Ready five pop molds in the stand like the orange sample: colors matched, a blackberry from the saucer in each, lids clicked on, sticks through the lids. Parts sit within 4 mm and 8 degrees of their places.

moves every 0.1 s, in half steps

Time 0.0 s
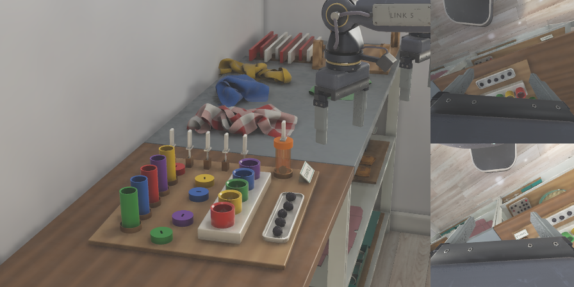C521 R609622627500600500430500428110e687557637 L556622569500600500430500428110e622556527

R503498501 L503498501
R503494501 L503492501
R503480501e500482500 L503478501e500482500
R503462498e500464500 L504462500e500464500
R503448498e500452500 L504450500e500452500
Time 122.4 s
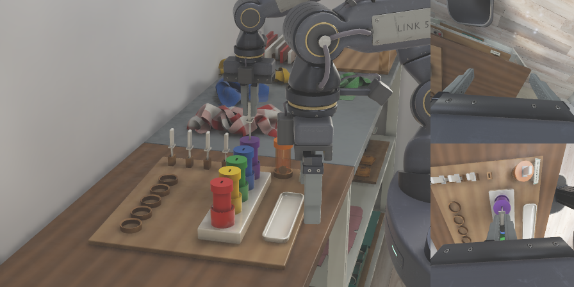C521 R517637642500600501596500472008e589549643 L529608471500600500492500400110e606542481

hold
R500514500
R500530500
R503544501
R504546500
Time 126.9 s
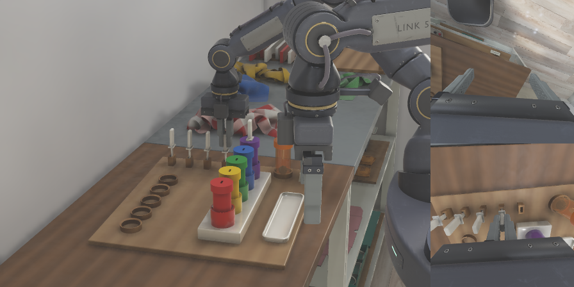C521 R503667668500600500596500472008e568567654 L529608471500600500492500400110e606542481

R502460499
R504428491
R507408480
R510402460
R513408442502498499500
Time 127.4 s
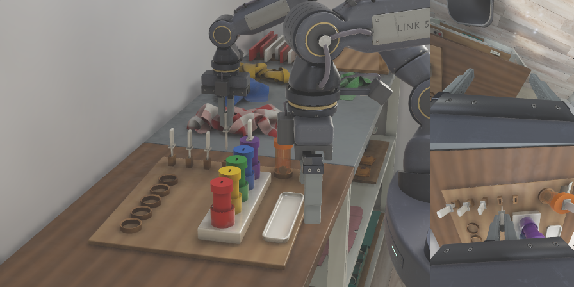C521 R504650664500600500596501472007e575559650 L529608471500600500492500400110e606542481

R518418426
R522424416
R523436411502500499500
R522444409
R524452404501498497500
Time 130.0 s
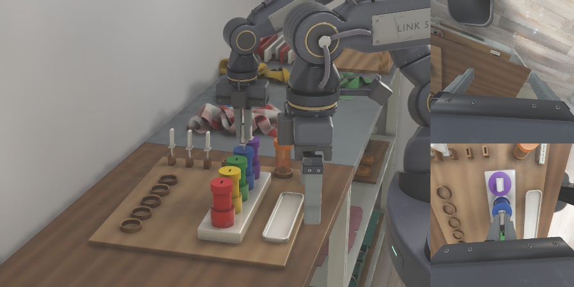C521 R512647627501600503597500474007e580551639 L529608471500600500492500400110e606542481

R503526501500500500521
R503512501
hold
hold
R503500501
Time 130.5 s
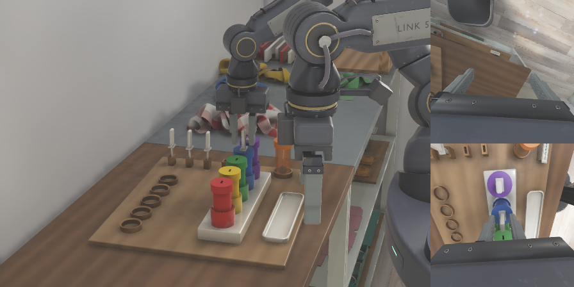C521 R512649627501600503597500474028e578552639 L529608471500600500492500400110e606542481

hold
hold
hold
R503480501
R503458501
R500432500
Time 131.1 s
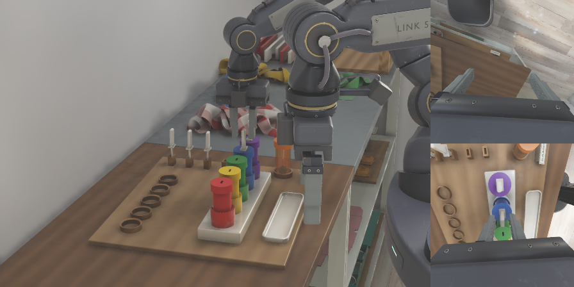C521 R512645627501600503597500474028e580551639 L529608471500600500492500400110e606542481

R499422503
R490436524
R482464549
R471498579498502501500
R465520593
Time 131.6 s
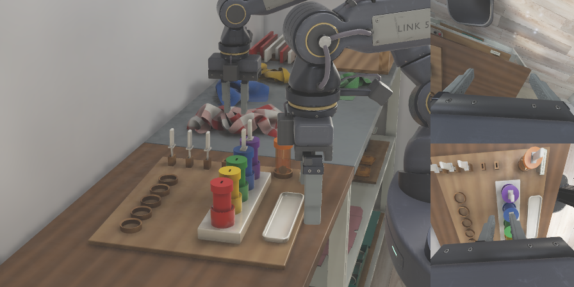C521 R508634638501600502596500473028e582550641 L529608471500600500492500400110e606542481

R462534600498502501500
R462540600
R463546597498502501500
R464552594
R464556591498502501500
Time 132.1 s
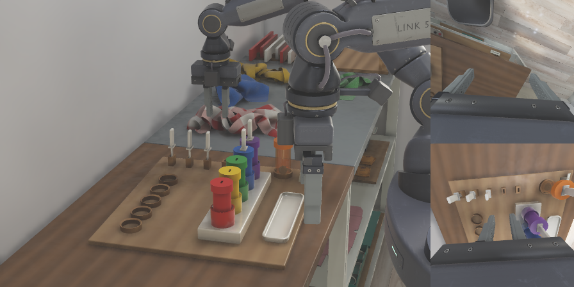C521 R497646663501600501596499472028e571561648 L529608471500600500492500400110e606542481

R468556582
R477548561499500503500
R487536535
R494518515
hold
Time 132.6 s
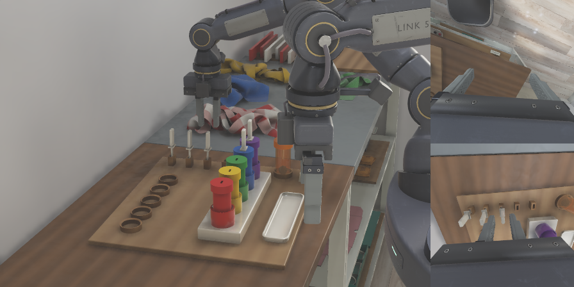C521 R492656674500600500596500472028e564571654 L529608471500600500492500400110e607542481

hold
R502498499
R501502497
R499516489
R496532481
R496544484
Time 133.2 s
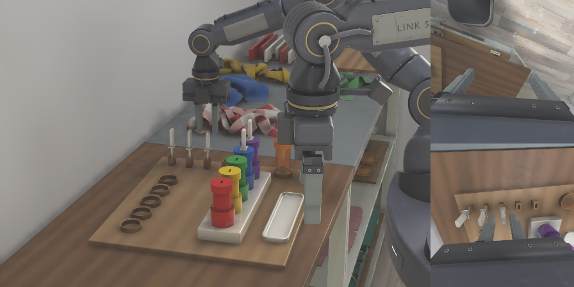C521 R492659672500600500596500472028e563572653 L529608471500600500492500400110e606542481

R499548489500502500478
R501536497
R502522499
hold
hold
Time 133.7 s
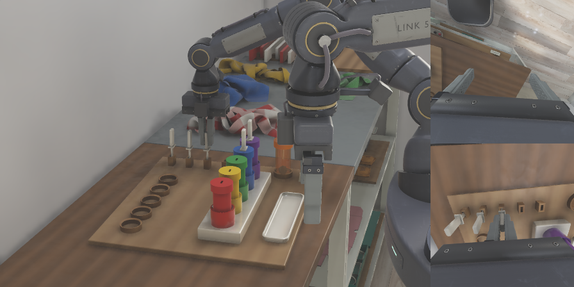C521 R491667671500600500596500471008e560575654 L529608471500600500492500400110e606542481

R502498499
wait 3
R502480499
R503458498
R507426487
R511408471
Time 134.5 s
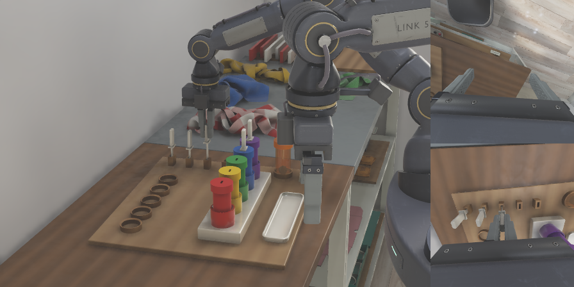C521 R491660670500600500596500471008e562572653 L529608471500600500492500400110e606542481

R516402447
R522414425502498499500
R528426411
R529438405
R529446401
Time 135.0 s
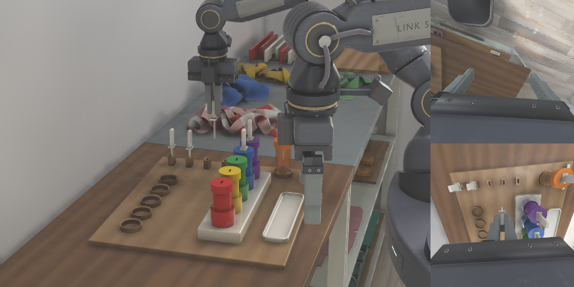C521 R497639652500600501596501472008e572558645 L529608471500600500492500400110e606542481

R528452399
R530456395
R531460393
R533466392502500499500
R530476398
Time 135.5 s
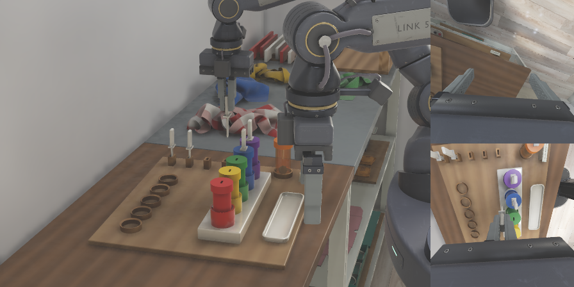C521 R504629628500600501596501472008e579550637 L529608471500600500492500400110e606542481

R524490420
R518502446499498498500
R510506476
hold
hold
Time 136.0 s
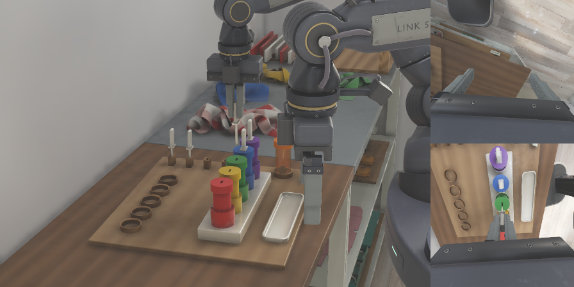C521 R508628613501600502596500473008e580549634 L529608471500600500492500400110e606542481

hold
hold
R503514501
R502528499
R502538499
R503536501
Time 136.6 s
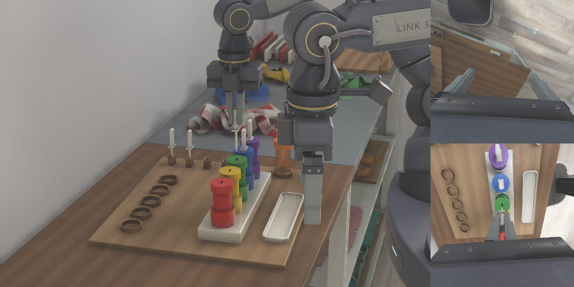C521 R508631612501600502596500473008e578550634 L529608471500600500492500400110e606542481

R503532501
R503522501
R502512499
R503502501
hold
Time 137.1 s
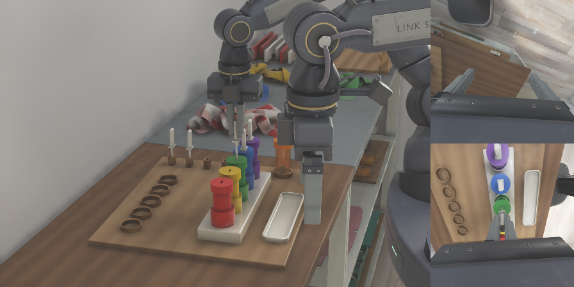C521 R508638612501600502596500473008e577550634 L529608471500600500492500400110e606542481

hold
R503514501
R503530501
R501544502
R501546502
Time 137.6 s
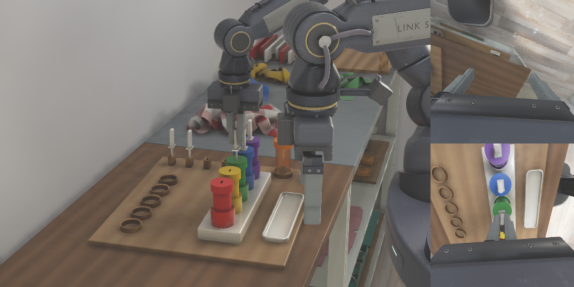C521 R508644613501600502596500473008e575551634 L529608471500600500492500400110e606542481

R503538501
R503526501499500503521
R502512499
hold
hold
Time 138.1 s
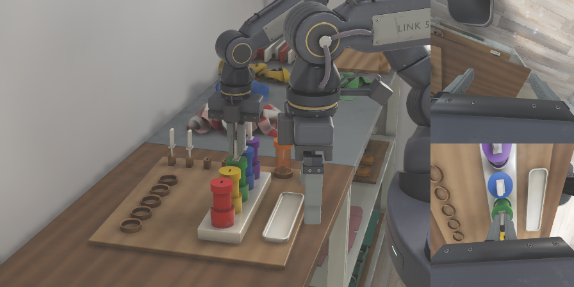C521 R508649613500600502596501473013e573553634 L529608471500600500492500400110e606542481

hold
hold
hold
hold
R503482501
R503462501
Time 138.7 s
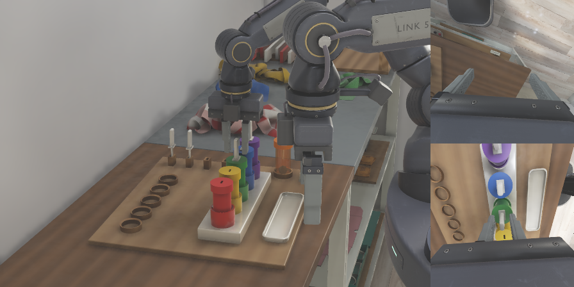C521 R508647613500600502596501473029e573553634 L529608471500600500492500400110e606542481

R503432501
R500414504
R492418523
R484438546
R474472572499502498500
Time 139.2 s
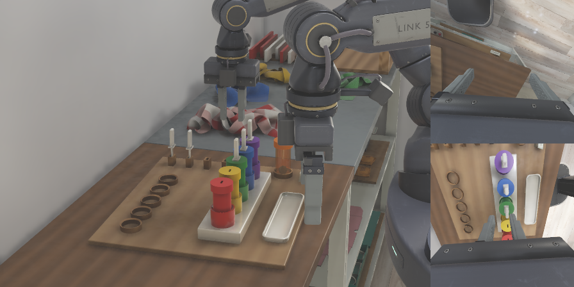C521 R505630618500600502596501473029e579550635 L529608471500600500492500400110e606542481

R465496593
R461516602
R462524600
R465530596
R463536597
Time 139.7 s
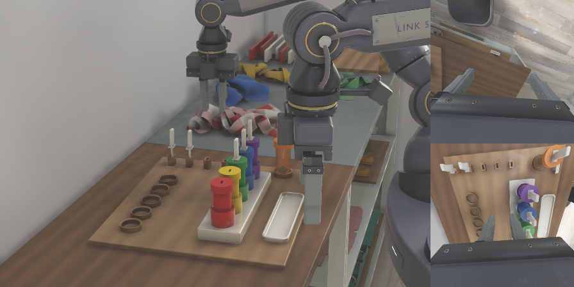C521 R495635643501600501596500472029e572556641 L529608471500600500492500400110e606542481

R465540596499500503500
R464542591
R466544590
R464548591500502500500
R467552588
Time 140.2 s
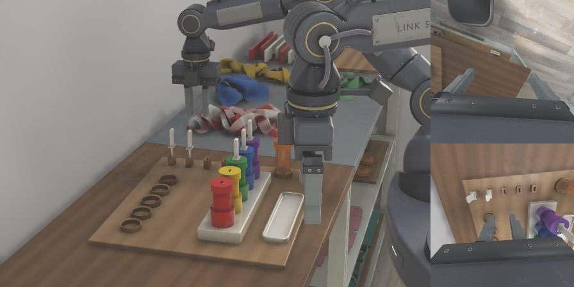C521 R485646667501600500596499472029e561570649 L529608471500600500492500400110e606542481

R471552579
R478544558
R487534537
R494516515
hold
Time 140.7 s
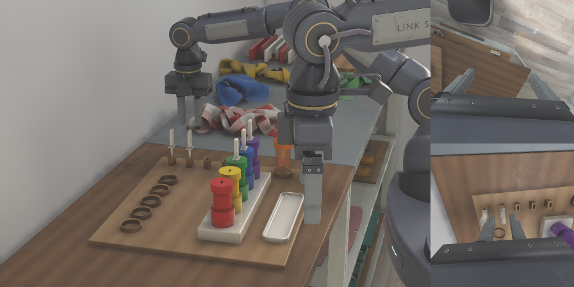C521 R481656678500600500596500472029e554583653 L529608471500600500492500400110e607542481

R502498499
hold
R502500496
R499514489
R496532481
R496548481
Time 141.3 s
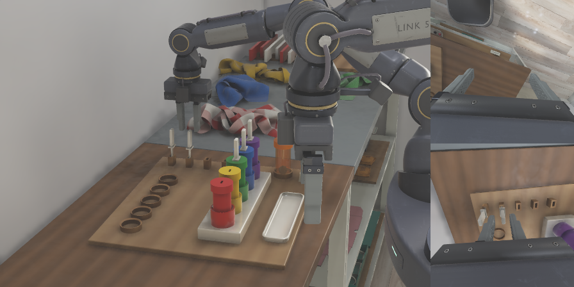C521 R480660675500600500596500471029e553583652 L529608471500600500492500400110e606542481

R499548489498500501478
R502538495
R502520499
hold
hold
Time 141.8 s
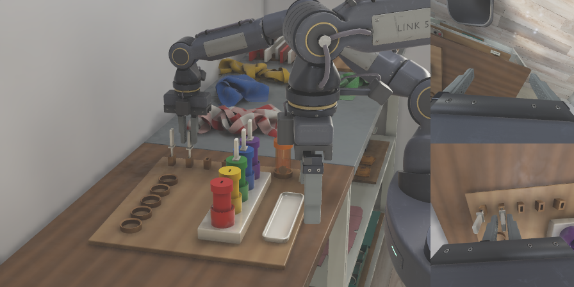C521 R480667674500600499596500471010e552586653 L529608471500600500492500400110e607542481

hold
hold
hold
R502498499500500500497
hold
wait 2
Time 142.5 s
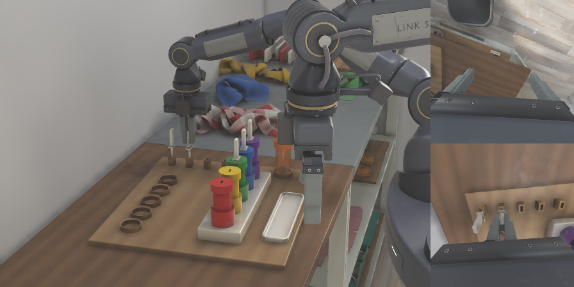C521 R479667674500600499596500471007e552586653 L529608471500600500492500400110e607542481

R503482501
R503462498
R507432487
R510416474
R519412448
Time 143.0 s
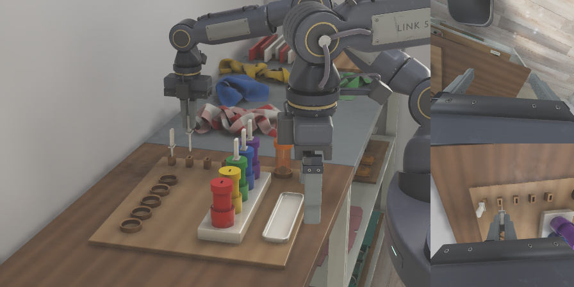C521 R481653671500600500596500471007e554580651 L529608471500600500492500400110e607542481

R526424428
R529436413
R530444407
R531452404
R532456402
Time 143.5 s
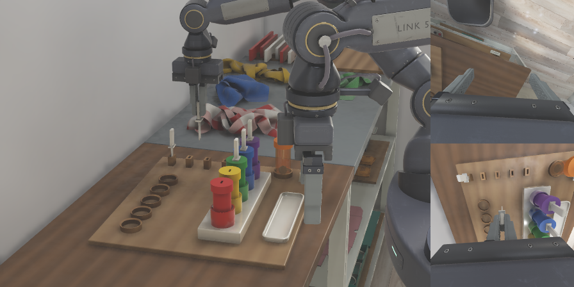C521 R488639649500600500596500471007e564564644 L529608471500600500492500400110e606542481

R532460399
R534462398
R533466401
R533468396
R531472397500500500500
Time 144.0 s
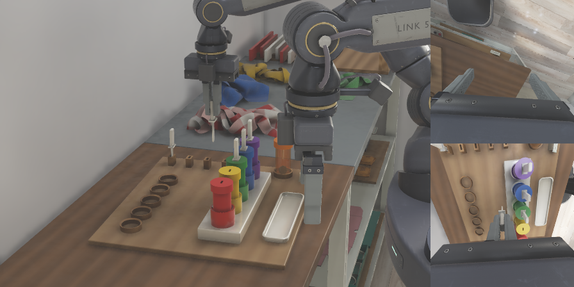C521 R496630623500600500596500471007e571554636 L529608471500600500492500400110e606542481

R533476396
R535480395
R534486402
R525496426
R517504453
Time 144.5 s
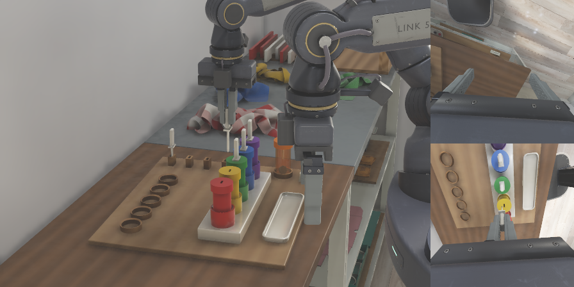C521 R504627600500600500596500471007e575550629 L529608471500600500492500400110e606542481

R509506479
hold
hold
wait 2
R500514500
R500528500
